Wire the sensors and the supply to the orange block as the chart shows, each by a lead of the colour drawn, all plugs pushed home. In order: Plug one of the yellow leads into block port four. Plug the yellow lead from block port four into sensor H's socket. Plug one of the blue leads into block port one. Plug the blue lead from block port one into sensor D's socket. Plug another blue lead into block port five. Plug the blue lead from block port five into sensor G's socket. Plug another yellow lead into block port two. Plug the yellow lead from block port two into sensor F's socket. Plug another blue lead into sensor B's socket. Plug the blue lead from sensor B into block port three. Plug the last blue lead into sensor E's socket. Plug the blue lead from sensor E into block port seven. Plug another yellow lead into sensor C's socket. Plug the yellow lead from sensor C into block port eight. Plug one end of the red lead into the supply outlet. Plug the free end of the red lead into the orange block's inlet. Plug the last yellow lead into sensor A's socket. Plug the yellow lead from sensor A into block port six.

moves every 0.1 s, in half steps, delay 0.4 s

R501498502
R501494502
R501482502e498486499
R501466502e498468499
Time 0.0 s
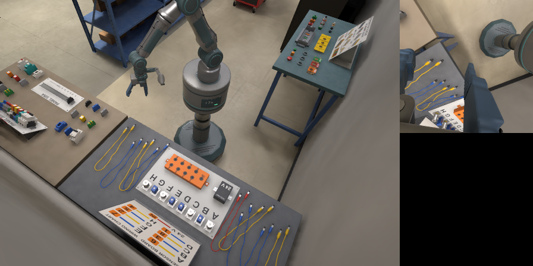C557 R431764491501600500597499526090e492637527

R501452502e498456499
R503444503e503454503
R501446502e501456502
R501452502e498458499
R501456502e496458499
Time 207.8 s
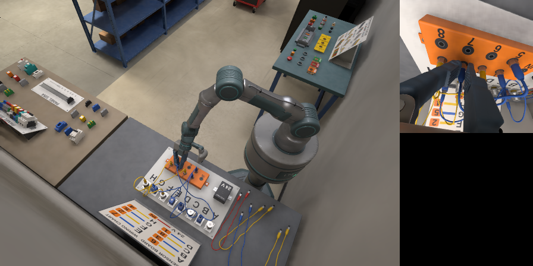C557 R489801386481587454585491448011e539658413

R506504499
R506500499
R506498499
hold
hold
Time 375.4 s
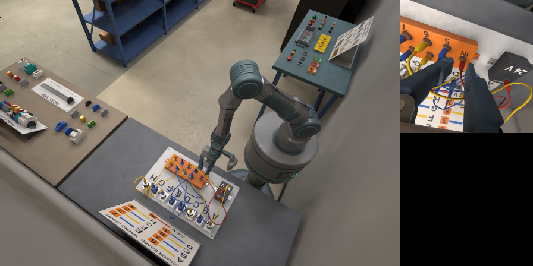C557 R526792375477590464586501449022e550639400

R494526490
R495518496
R497506499
hold
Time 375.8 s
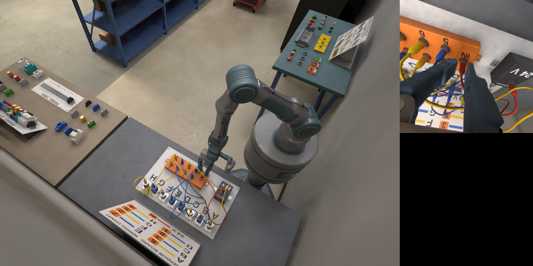C557 R524797373479591464586500449021e546645397

hold
R501498502500500500479
hold
hold
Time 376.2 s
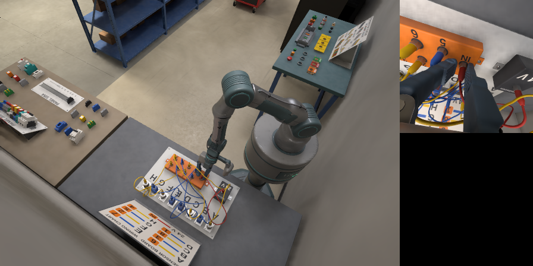C557 R522801372479591464586500449021e544647396

hold
hold
hold
hold
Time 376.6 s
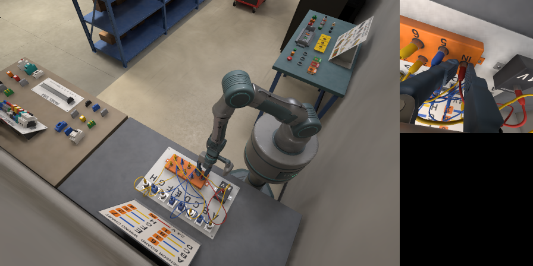C557 R522801372479591464586500449012e544647396

R500498500
R500502500
R499506498
R499510498
R499512498
hold
R499512498
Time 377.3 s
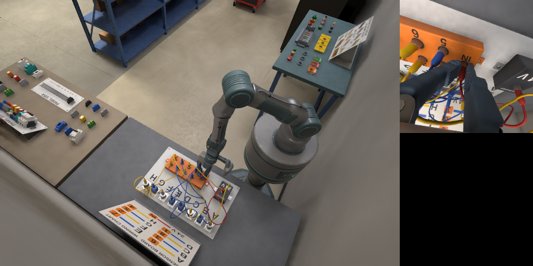C557 R522801372479591464586500449012e544648396

R499508498
R500504500
R500500500
R500498500
hold
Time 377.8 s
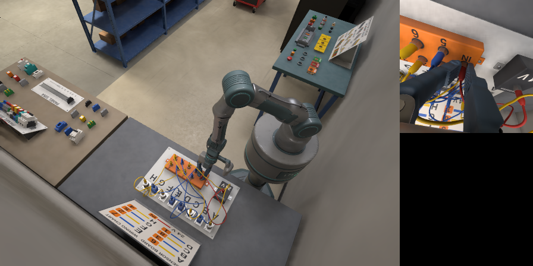C557 R522801372479591463586500449012e544648397

hold
R500498500501500502510
hold
hold
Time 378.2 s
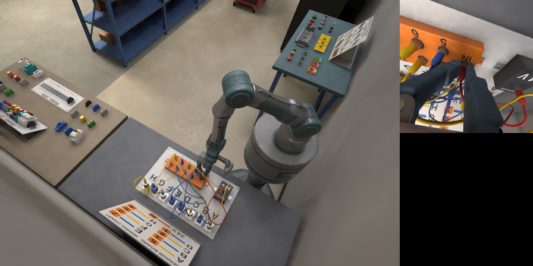C557 R522801372479591464586499449012e544647396

hold
R503496501
R504494500
R509482504
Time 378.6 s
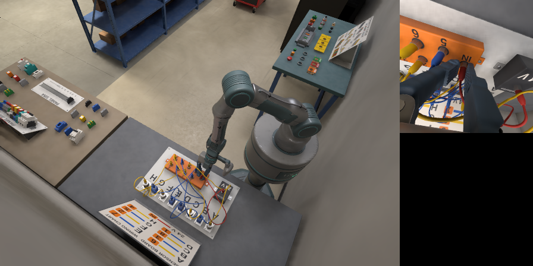C557 R522801372479591464586500449022e544647396

R516464511499502503500
R517436518499504505500
R516412519498504508500
R508402514503502512538
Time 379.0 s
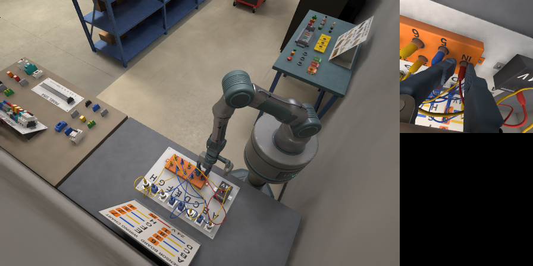C557 R522800372479591464586500449022e545646396

R503412505511500514500
R497430499523496514500
R495444499531494512500
R499456498529496506500
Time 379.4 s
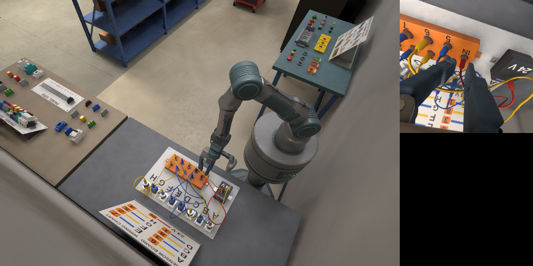C557 R525786375474590464584503447022e556632399

R501466497519498501500
R499474498512500498500
R497476499510500497500
R499476498509502495500
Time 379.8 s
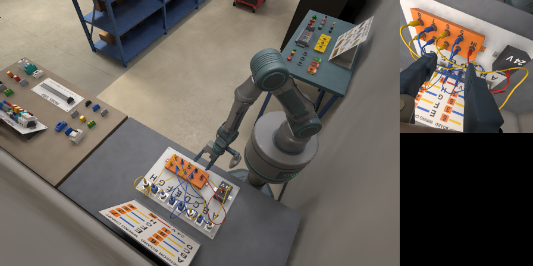C557 R524773376466592478585520451060e570620393

R498476501510502497500
R496476502511502499500
R498476497507500496500
R499478489501502493500
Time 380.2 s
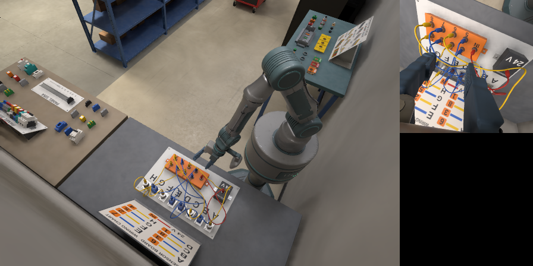C557 R524767375468594487585523453060e576616391

R496480484493504492500
R492480482489504493500
R493478483486502492500
R493478483487502489500
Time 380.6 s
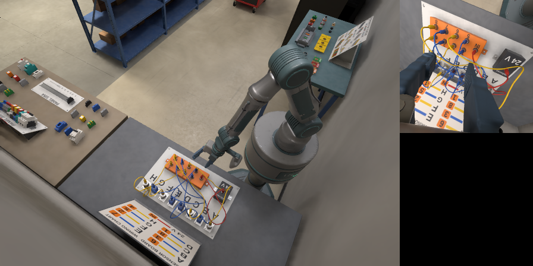C557 R523763374470595492586523454060e580614390

R488478477481504488500
R483482468474506488500
R476486461474502492500
R475490459486496500500
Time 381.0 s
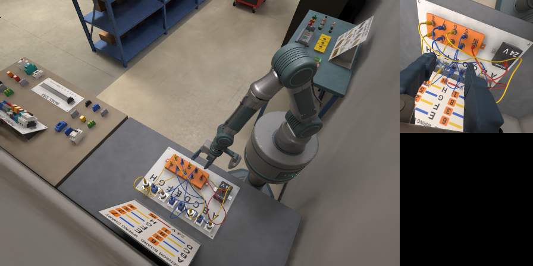C557 R522759370476596486585514450060e581613391

R482494471
R494496487498498501500
hold
hold
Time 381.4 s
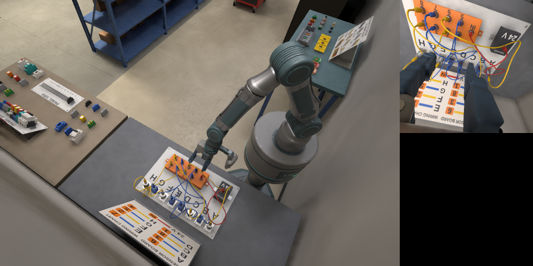C557 R517756363482594472585500447060e578615392

hold
hold
R504498502
hold
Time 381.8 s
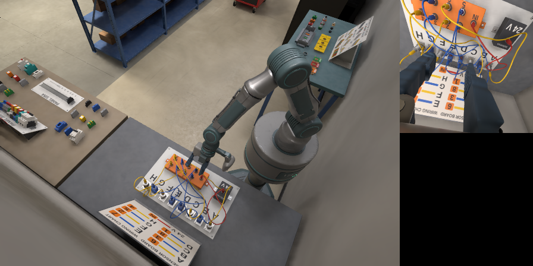C557 R516756361482594471586500448060e578615392

R502498503
R502498503
hold
hold
R503498501500500500530
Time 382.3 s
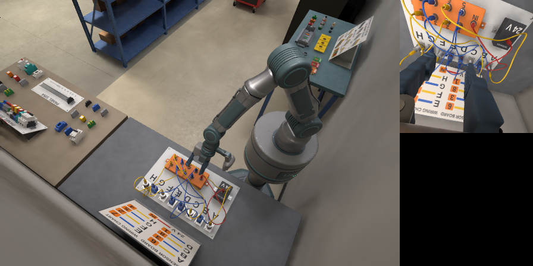C557 R516756361482594471586501448060e578615392

hold
hold
hold
hold
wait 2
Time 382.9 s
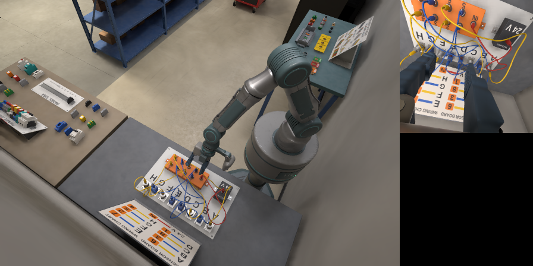C557 R516756361482594471586500448066e578615392

hold
hold
hold
hold
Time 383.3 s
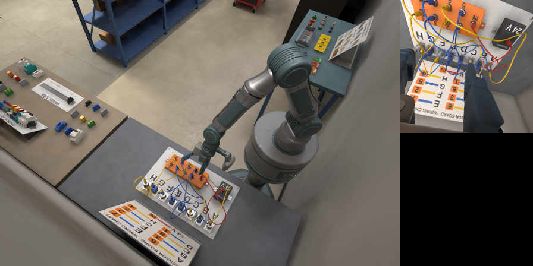C557 R516756361482594471586500448090e578615392

hold
hold
hold
hold
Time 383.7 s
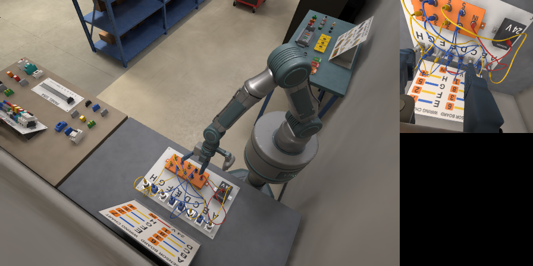C557 R516756361482594471586500448090e578615392

hold
hold
hold
hold
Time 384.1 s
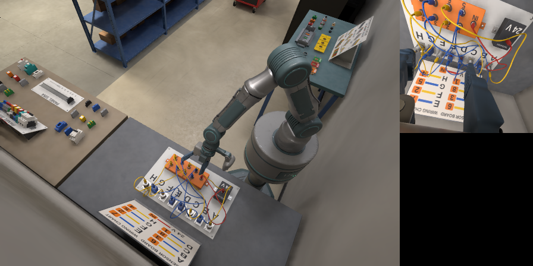C557 R516756361482594471586500448090e578615392

done
